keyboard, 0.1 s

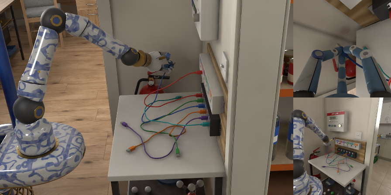R 62 702 1586, 66 45 60, -34 89 -30, 9, tips 0 -9 145, 12 6 146, -13 7 146. Base. Camera 1763, -3 48 88, 100 6 0

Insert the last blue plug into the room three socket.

> d5 r6 s6 k1 e5 j1 x9
